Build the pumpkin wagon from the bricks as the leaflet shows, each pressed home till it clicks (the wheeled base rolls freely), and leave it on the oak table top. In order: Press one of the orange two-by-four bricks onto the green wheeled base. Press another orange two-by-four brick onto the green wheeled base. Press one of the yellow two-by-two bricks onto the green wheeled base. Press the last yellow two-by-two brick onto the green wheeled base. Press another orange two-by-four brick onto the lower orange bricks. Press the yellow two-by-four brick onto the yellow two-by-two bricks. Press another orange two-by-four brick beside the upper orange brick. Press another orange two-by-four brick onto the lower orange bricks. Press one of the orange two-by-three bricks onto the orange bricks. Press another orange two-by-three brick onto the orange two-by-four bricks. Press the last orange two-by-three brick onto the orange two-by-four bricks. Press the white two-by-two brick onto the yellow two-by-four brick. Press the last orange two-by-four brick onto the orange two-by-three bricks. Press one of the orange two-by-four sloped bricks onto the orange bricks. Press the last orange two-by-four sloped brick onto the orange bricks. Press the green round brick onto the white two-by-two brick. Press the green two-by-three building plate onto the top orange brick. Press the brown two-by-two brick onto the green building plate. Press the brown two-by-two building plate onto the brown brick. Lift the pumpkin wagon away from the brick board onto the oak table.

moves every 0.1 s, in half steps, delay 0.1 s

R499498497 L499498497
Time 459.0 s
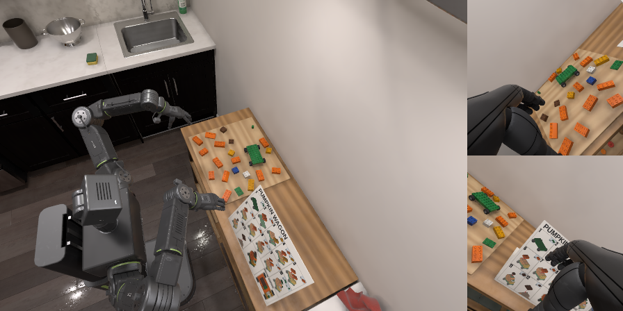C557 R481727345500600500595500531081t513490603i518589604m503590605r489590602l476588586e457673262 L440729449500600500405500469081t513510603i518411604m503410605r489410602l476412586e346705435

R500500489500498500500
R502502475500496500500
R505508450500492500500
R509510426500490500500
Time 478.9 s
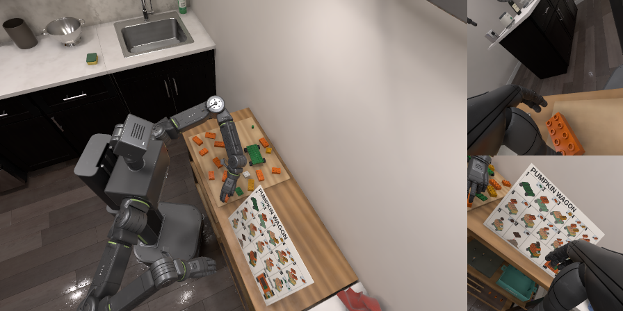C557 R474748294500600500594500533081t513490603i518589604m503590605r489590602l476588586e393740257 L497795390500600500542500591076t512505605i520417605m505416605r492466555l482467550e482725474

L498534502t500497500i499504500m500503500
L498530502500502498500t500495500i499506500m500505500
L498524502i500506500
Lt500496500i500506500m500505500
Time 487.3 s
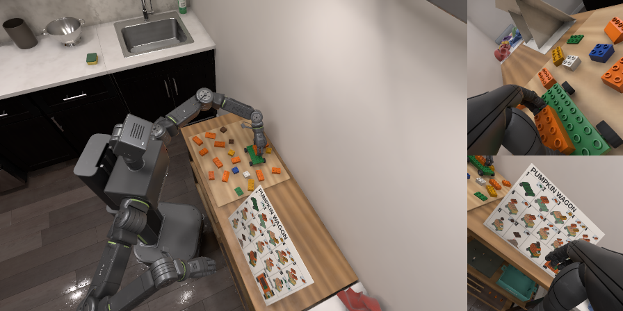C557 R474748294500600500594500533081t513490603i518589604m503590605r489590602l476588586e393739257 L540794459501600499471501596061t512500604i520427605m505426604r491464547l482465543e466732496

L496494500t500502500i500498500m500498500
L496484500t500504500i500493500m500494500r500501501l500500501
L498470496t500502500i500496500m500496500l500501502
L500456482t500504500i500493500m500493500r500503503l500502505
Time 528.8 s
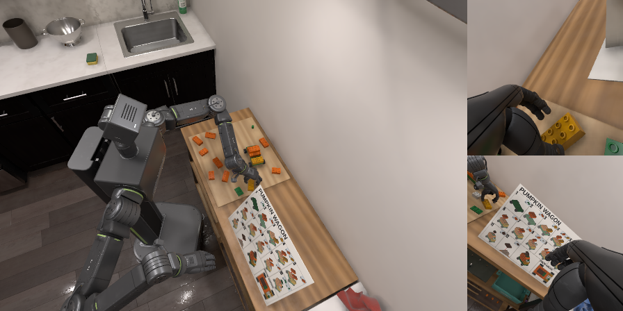C557 R474726294500600500594500533081t513490603i518589604m503590605r489590602l476588586e393717257 L530797407503600500400503509043t512489605i520432606m505433605r492466555l482467550e481727476

L498524500i500506500
L498514500t500495500i500506500m500505500
Lt500495500i500506500m500505500
Li500506500m500505500
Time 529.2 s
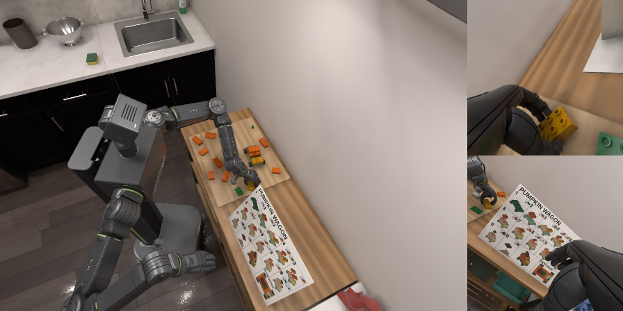C557 R474726294500600500594500533081t513490603i518589604m503590605r489590602l476588586e393717257 L530801406503600500400503509031t512483605i520439606m505438605r492466555l482467550e481729475

Lt501500500i500502500m500505500
Lt501495499i499503499m500501500
Lt501487497i499506498m500504498r500500498l500500498
Lt502479494i499509497m500506497
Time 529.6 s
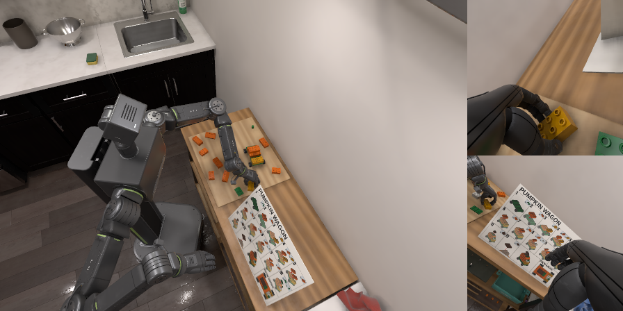C557 R474726294500600500594500533081t513490603i518589604m503590605r489590602l476588586e393717257 L530802406503600500400503509029t513483605i520441606m505441605r492466555l482467550e481729475

Lt502479494i499510497m499508497r500500497l501500498
Li499511497m499509497l501500498
Lr500500498
L498498504r500500498l500500498
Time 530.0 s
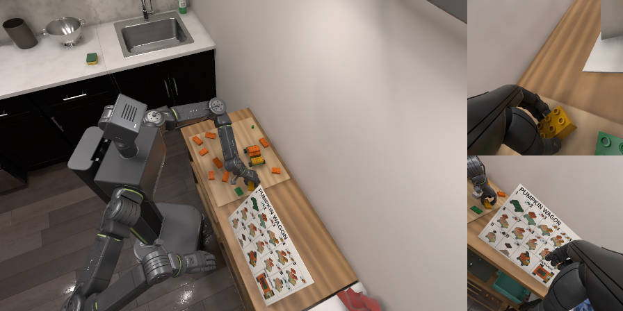C557 R474726294500600500594500533081t513490603i518589604m503590605r489590602l476588586e393717257 L530802406503600500400503509026t513480604i520441605m505441605r492466552l483467547e481729475

Lr500500498l500500498
hold
Lr500500498l500500498
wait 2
L498484502t501480494r500499498l500499499e502486502
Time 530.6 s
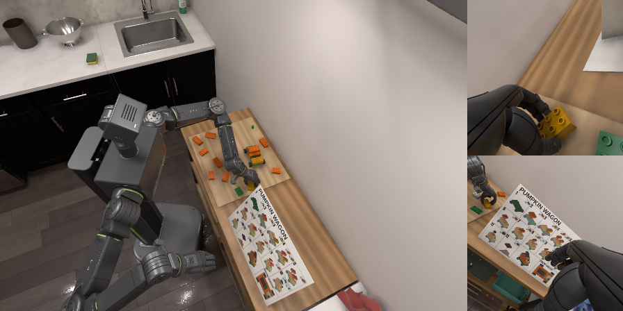C557 R474726294500600500594500533081t513490603i518589604m503590605r489590602l476588586e393717257 L530802407503600500400503509026t513480604i520441605m505441605r492466549l482467544e481729475

L498468502500502500500e502474506
L500446508500508500500
L504436518500516500500
L507444532500528500500
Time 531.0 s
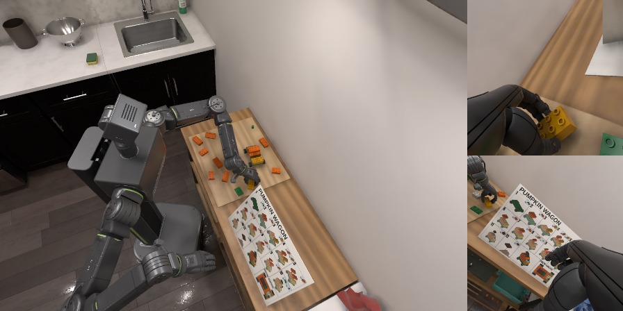C557 R474726294500600500594500533081t513490603i518589604m503590605r489590602l476588586e393717257 L530796407503600500401503512026t512480604i520442605m505441605r492466548l482466544e480724478

L509458542500538500500r499499499l500499499
L511472548500544500500
L511480550500546500500
L513482550500546500500
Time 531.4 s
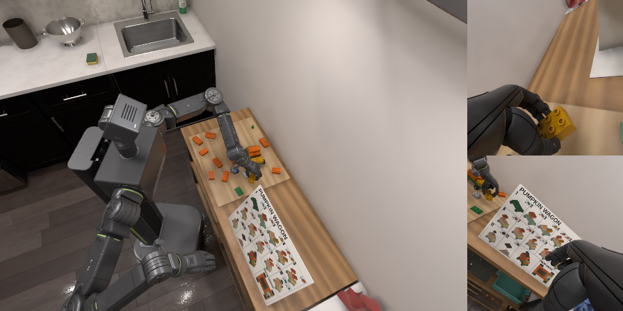C557 R474726294500600500594500533081t513490603i518589604m503590605r489590602l476588586e393717257 L532789414503600499406503533026t512480604i520442605m505441605r491465547l482465543e475718486

L513482550498546500500e479462528
L511484550498546500500
L511486550500546500500
L513486550500546500500
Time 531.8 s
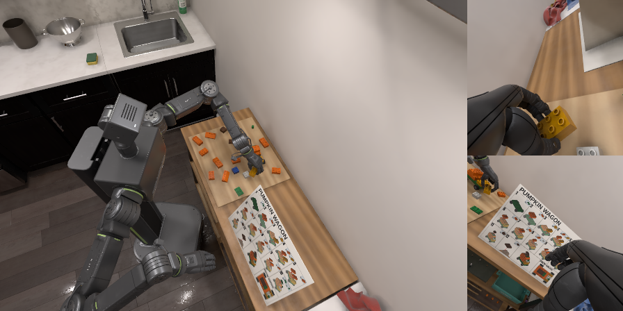C557 R474726294500600500594500533081t513490603i518589604m503590605r489590602l476588586e393716257 L534787422502600498418503557026t512480604i520442605m505441605r491465547l482465543e471712490

L515488550500546500500
L515490548500546500500
L513492548500548500500
L511494548500548500500t503480494r500499500
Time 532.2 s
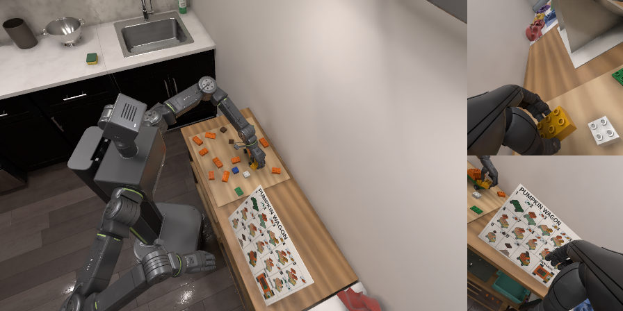C557 R474726294500600500594500533081t513490603i518589604m503590605r489590602l476588586e393716257 L537785430502600498436502577026t512480604i520442605m505441605r491465547l482465543e469712493

L509494548498548500500
L509496546498546500500
L509498542498542498500
L507506532498534498500
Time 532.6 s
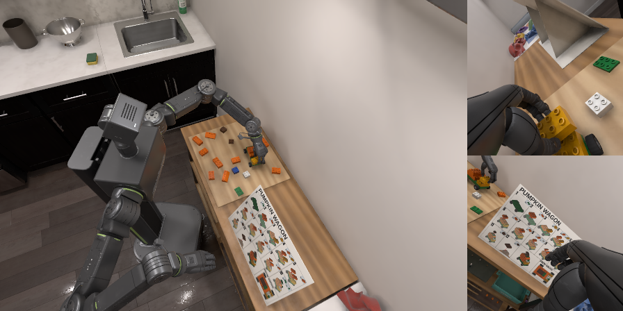C557 R474726294500600500594500533081t513490603i518589604m503590605r489590602l476588586e393716257 L539784438501600497459503591026t512480604i520442605m505441605r491464547l482465543e469718493

L504512524500524498500
L502510512500514500500
L500504506
hold
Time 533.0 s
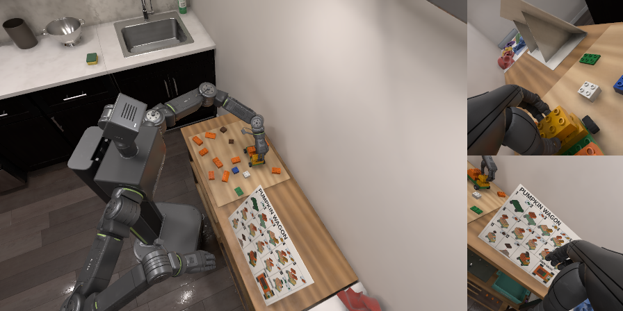C557 R474726294500600500594500533081t513490603i518589604m503590605r489590602l476588586e393716257 L540786442501600496472504596026t512480604i520442605m505441605r491464547l482465543e470721491

hold
hold
L494506498502498500500
L492510498
L492514498
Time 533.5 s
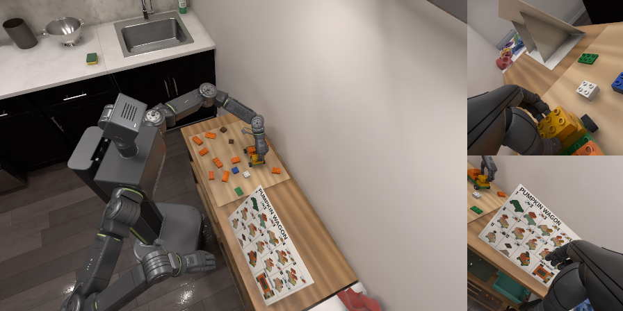C557 R474726294500600500594500533081t513490603i518589604m503590605r489590602l476588586e393716257 L540787442501600497472503596026t512480604i520442605m505441605r491464547l482465543e470721491

L496514500
hold
L498504500
hold
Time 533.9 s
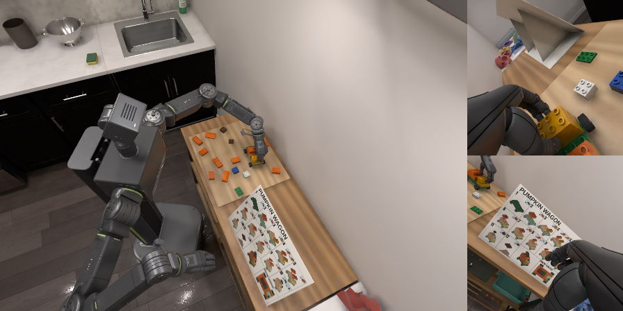C557 R474726294500600500594500533081t513490603i518589604m503590605r489590602l476588586e393716257 L539788442501600497472503596026t512480604i520442605m505441605r491464547l482465543e470721491

hold
hold
hold
L498498502
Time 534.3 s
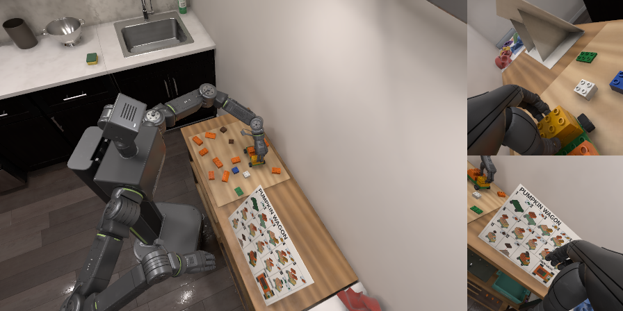C557 R474726294500600500594500533081t513490603i518589604m503590605r489590602l476588586e393716257 L539788442501600497472503596026t512480604i520442605m505441605r491464547l482465543e470721491

L498494502
L498494500
L498496498502500500500
L498502498e504494496
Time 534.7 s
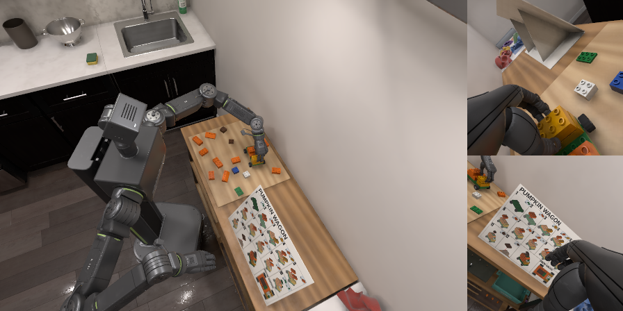C557 R474726294500600500594500533081t513490603i518589604m503590605r489590602l476588586e393716257 L539788442501600498472502596026t512480604i520442605m505441605r491464547l482465543e470721491

L498506498e508498494
L498506500e504496496
Le506502496
hold
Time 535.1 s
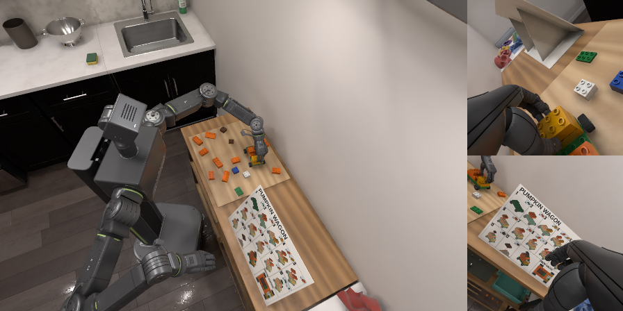C557 R474726294500600500594500533081t513490603i518589604m503590605r489590602l476588586e393716257 L539788441501600498472502596026t512480604i520442605m505441605r491464547l482465543e470720491

hold
hold
L498504500
L498508500t504471489i497516495m500513495
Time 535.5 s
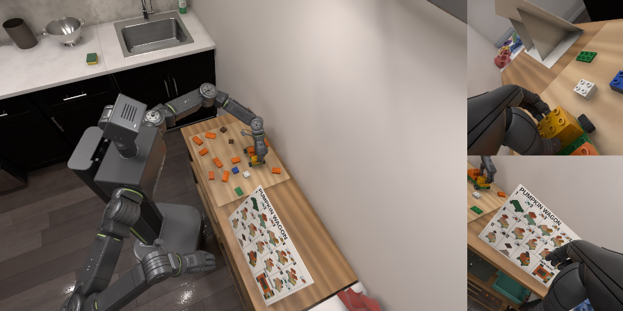C557 R474726294500600500594500533081t513490603i518589604m503590605r489590602l476588586e393717257 L539788441501600498472502596026t512480604i520442605m505441605r491464547l482465543e470720491

L498516502t505465485i497519494m500516493
L498524502i497520494m499517493
L498530504t505465485
L498536504
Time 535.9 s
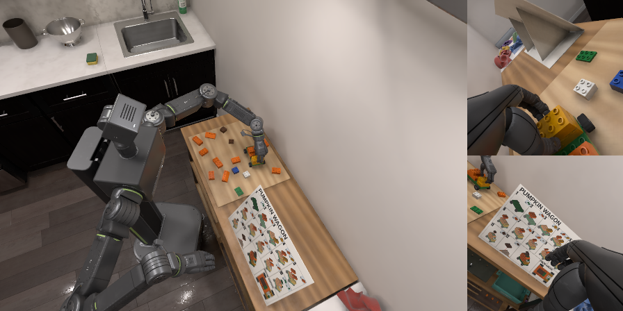C557 R473726294500600500594500533081t513490603i518589604m503590605r489590602l476588586e393716257 L539789441501600498472502596025t512480604i519442605m505442604r491464547l482465543e471721491

hold
L500530506
hold
hold
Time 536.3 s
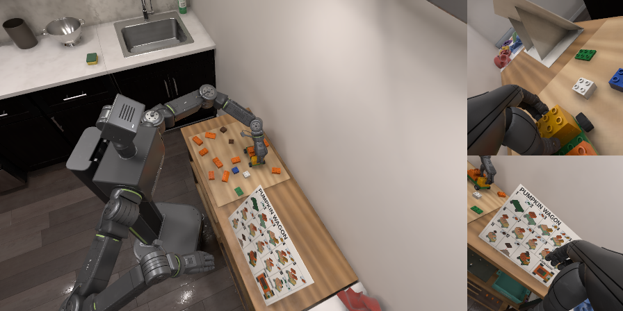C557 R473726294500600500594500533081t513490603i518589604m503590605r489590602l476588586e393716257 L539790441502600498472503596025t512480604i519442605m504442603r491464547l482465543e471722490

hold
hold
L498512504t503475492i499513497m500510497
L498500502500500500500t500494499i500503500m500503500
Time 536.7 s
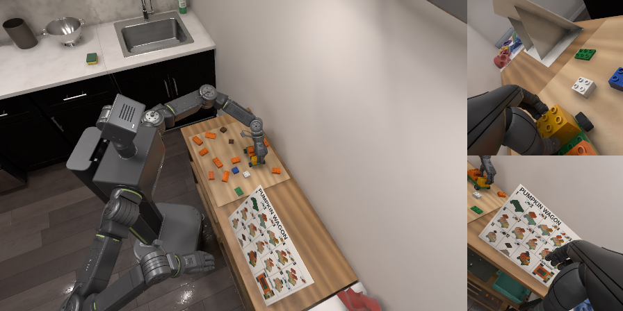C557 R473726294500600500594500533081t513490603i518589604m503590605r489590602l476588586e393716257 L539790441501600498472502596025t512480604i519442605m504442604r491464547l482465543e471722490

L498498500t500501500i500499500m500499500
L498496500t500501500i500499500m500499500
L498484500t500501500i500498500m500498500
L498466504i500499500m500499500
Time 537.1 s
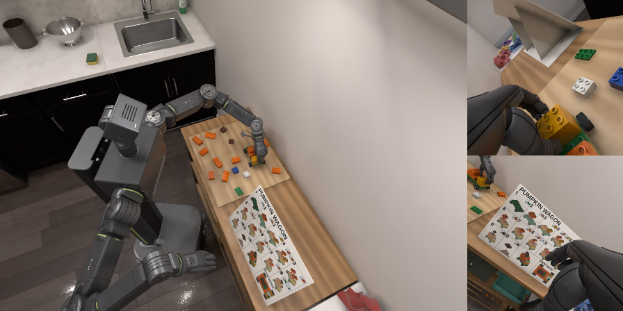C557 R474726294500600500594500533081t513490603i518589604m503590605r489590602l476588586e393717257 L539790441501600498472502596030t512483605i519440606m504440604r491464547l482465543e470722491

L502448518500496500500t500505499i500495499m500495500r500500501l500500501
L509444540502492500500t500510500i500490500m500489501r500501504l500501503
L521460572502484500500t500514500i500485500m501484501r500501503l500501502e488480512
L532488601502478502500t501516500i501483500m501481501r500502505l501502504e492494506
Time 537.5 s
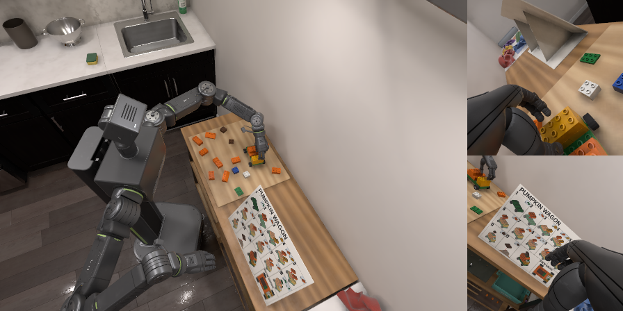C557 R474726294500600500594500533081t513490603i518589604m503590605r489590602l476588586e393717257 L541782447502600499468502595048t512491604i519431606m504430605r491465550l481466545e468718493

L538516617502474502500t501514500i501486500m501485500r500500503l500501502e500508498
L538536621502474502500m500492500r500500503e506526490
L534548613502474502500t500504500m500498500r500500503l500500501e518530480
L530554603502476500500r500500502l501500501e523540474
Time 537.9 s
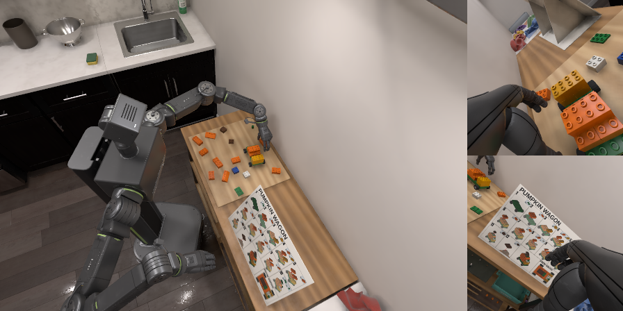C557 R474726294500600500594500533081t513490603i518589604m503590605r489590602l476588586e393717257 L548786467500600499454501589076t513505604i520417606m505416605r491465553l481467547e469721492

L524548582502482500500e525536467
L517538560502486500500r500500501l501500501
L509524534l500500501
Ll500500501
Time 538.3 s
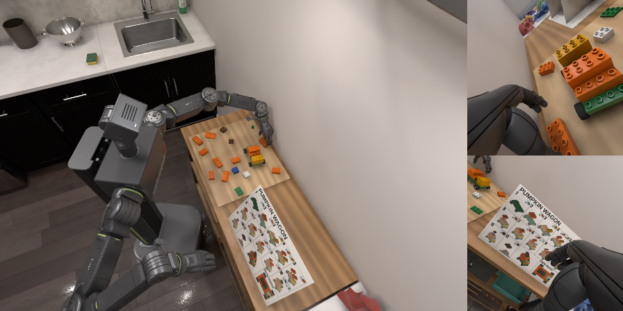C557 R474726294500600500594500533081t513490603i518589604m503590605r489590602l476588586e393717257 L552793478500600499446500584075t513505604i520417606m505417605r491466555l482467548e472726488

Ll500500501
Ll500500501
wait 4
L498498498
hold
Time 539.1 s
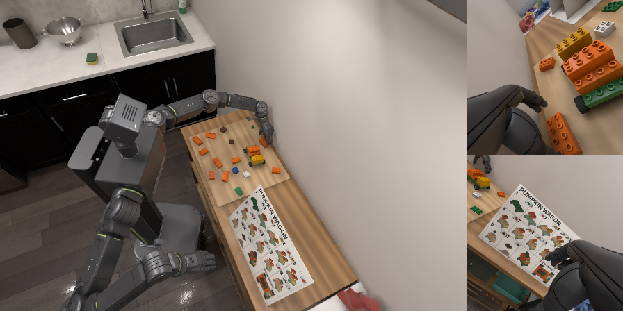C557 R474726294500600500594500533081t513490603i518589604m503590605r489590602l476588586e393717257 L552794479500600500446500584075t513505604i520417606m505417605r491466555l482467550e473727487

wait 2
L496510498
L496522496500498500500
L494534496
L496536496t500497500i500502500m500503500
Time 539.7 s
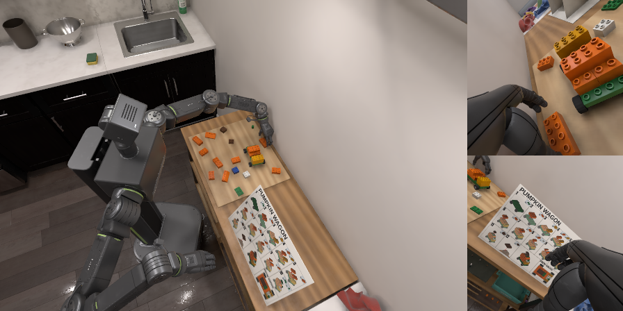C557 R474726294500600500594500533081t513490603i518589604m503590605r489590602l476588586e393717257 L552797478500600500445500584075t513505604i520417606m505417605r491466555l482467550e473728487

L496532498t500495500i500504500m500505500
L496524500t500495500
L496514500t500495500i500504500m500505500
Lt500495500i500504500m500505500
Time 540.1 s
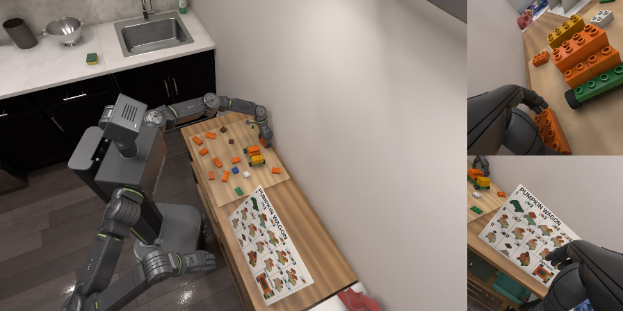C557 R474726294500600500594500533081t513490603i518589604m503590605r489590602l476588586e393717257 L551801478500600500445500584065t513499605i520421606m505422605r491466555l482467550e473731485

Lt500495500m500505500
L498500500t499500500i500504500m501500500
Lt500501500i500504500
Lt500499500i500499500
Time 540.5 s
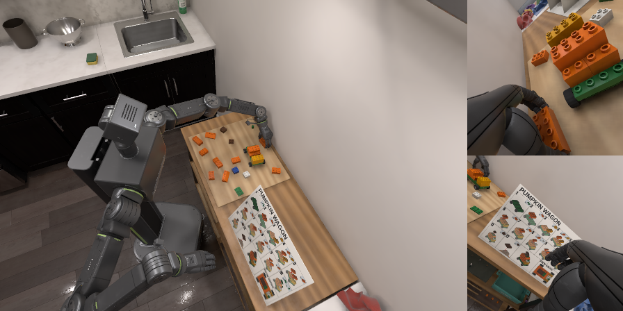C557 R474726294500600500594500533081t513490603i518589604m503590605r489590602l476588586e393717257 L551802478500600500445500584062t513499604i520425606m506423605r491466555l482467550e474732484

Lt501490500i500501500m500504500
Lt501482499i499505500m499508499r500500497l501500498
L496490500t501478499i499510500m499511499
L498476500
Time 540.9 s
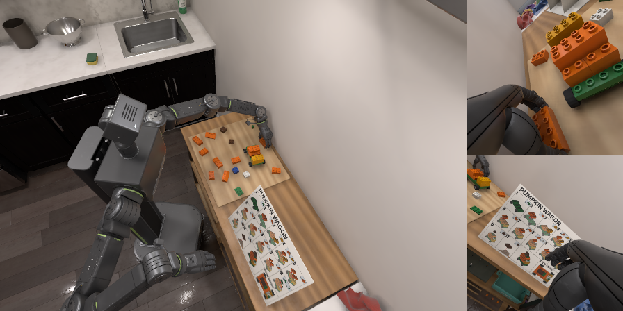C557 R474726294500600500594500533081t513490603i518589604m503590605r489590602l476588586e393717257 L551802478500600500445500584059t513495604i520424605m505423605r492466553l482467548e474732485

L496456498500496498500t500479499i500512500m500513499r500500498l500500498
L492438494500488498500r500500498
L486436492500478500500t500479498r500500498l500500498
L482446488500466500500i499510500m500511499r500500498l501499498e459446551
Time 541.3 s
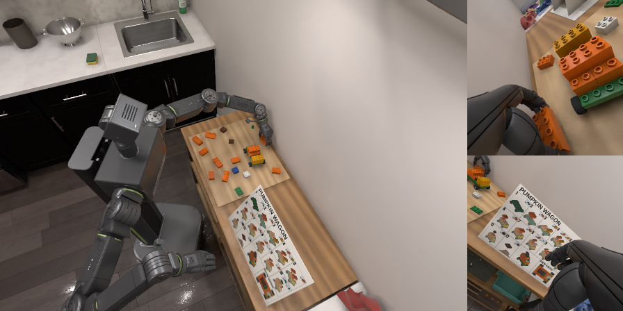C557 R474726294500600500594500533081t513490603i518589604m503590605r489590602l476588586e393717257 L551793477500600501440500580058t513496605i520425606m506424605r492466551l482467546e469725491

L480462484500460500500
L478472480500456500500t501478498r500500498l500499498
L476476480498454500500
L476476480498454500500
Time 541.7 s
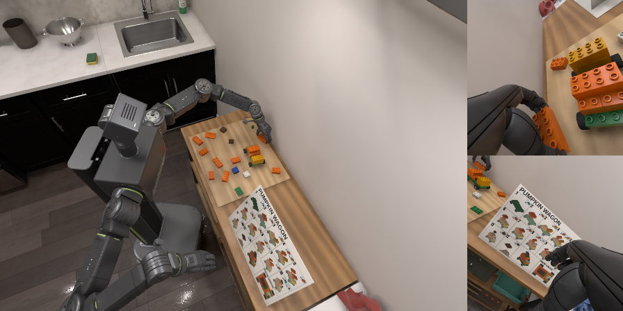C557 R474726294500600500594500533081t513490603i518589604m503590605r489590602l476588586e393716257 L547788475500600501422499563058t512496605i520425605m506424605r492466549l482466544e462717499

L476478482498454500500r500499498l500499499
L476478480498454500500
L476478480498454500500e476482516
L476476478498454500500e478492514
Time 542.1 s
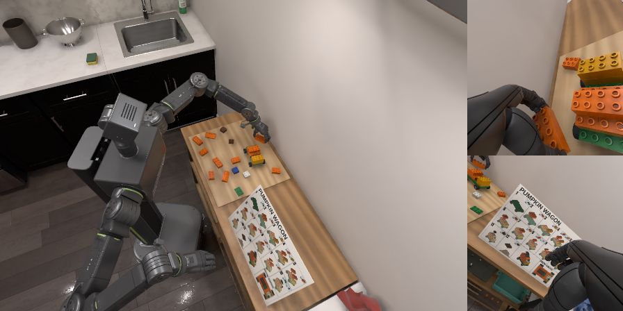C557 R474726294500600500594500533081t513490603i518589604m503590605r489590602l476588586e393716257 L543784472500600501408499540058t512496605i520425606m506424605r492465547l482465543e457712502

L478478480498452500500e480498512
L478478482500452500500r500499499
L478484482500452500500
L478486482500454500500
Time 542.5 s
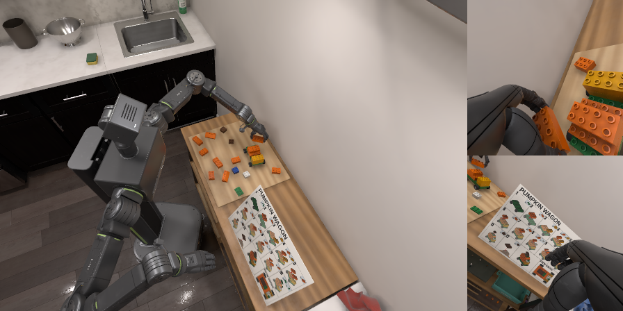C557 R474726294500600500594500533081t513490603i518589604m503590605r489590602l476588586e393717257 L540781468499600500401499513058t512496605i520425605m506424605r492464547l482465543e454711504

L480490482500454500500
L480494482500452500500
L480496482500454500500
L480496482500456498500
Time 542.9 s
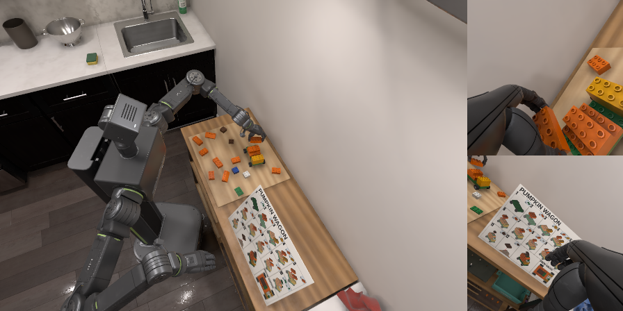C557 R474726294500600500594500533081t513490603i518589604m503590605r489590602l476588586e393717257 L536780465499600500401499486058t512496605i520425605m506424605r492464547l482465543e454712504

L482502484500462498500
L484510488500472500500
L490514492500482500500
hold
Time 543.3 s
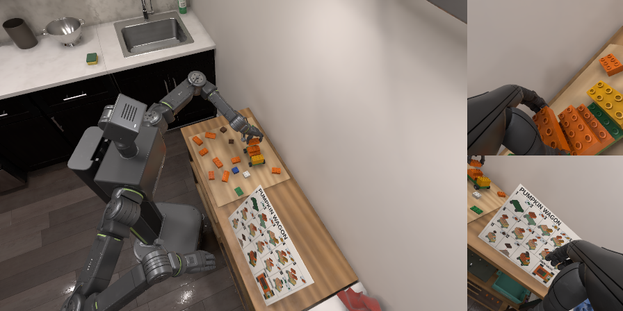C557 R474726294500600500594500533081t513490603i518589604m503590605r489590602l476588586e393717257 L534781463500600500405500468058t512496605i520425605m506424605r492464547l482465543e457712503

hold
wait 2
L496504504
L494510506500500502500
L494518506
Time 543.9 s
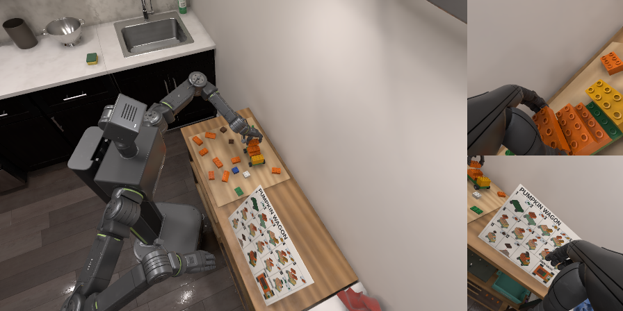C557 R474726294500600500594500533081t513490603i518589604m503590605r489590602l476588586e393717257 L534782463500600500406500466058t512496605i520425606m506424605r492464547l482465543e457713502

L496520504
L498524500
L498524500e510504496
L498522498e510500494
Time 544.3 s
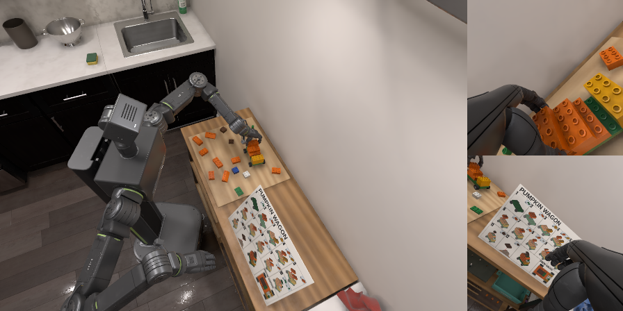C557 R474726294500600500594500533081t513490603i518589604m503590605r489590602l476588586e393717257 L533786464499600500406499466058t512496605i520425605m506424605r492464547l482465543e458714502

L498518500
hold
hold
hold
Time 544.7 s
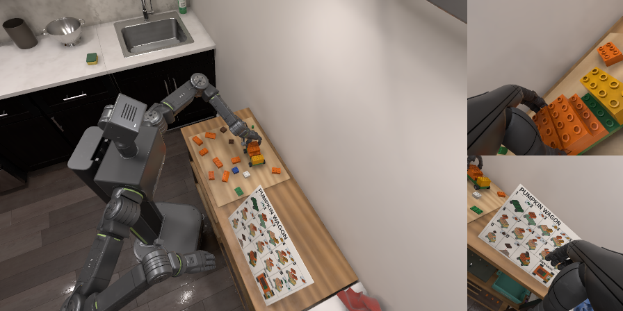C557 R474726294500600500594500533081t513490603i518589604m503590605r489590602l476588586e393716257 L533788463499600500406499466058t512496605i520425605m506424605r492464547l482465543e458714501

hold
L498504500504500500500t502474497i499513500m499514498
L498508498506500502500t503463492i499519499m499520496r500500501
L498512500508500502500t504461491i499520498
L498516500508500502500
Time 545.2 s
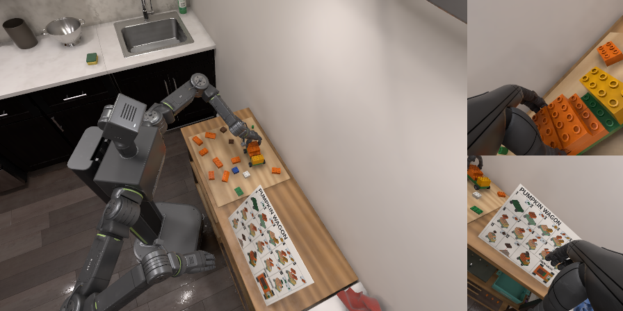C557 R474726294500600500594500533081t513490603i518589604m503590605r489590602l476588586e393716257 L533788463499600502406500466058t512495605i520425606m505425605r492464547l482465543e460714501

L498520502506498500500m499520496r499500500
L498522504
hold
L496518504502500500500
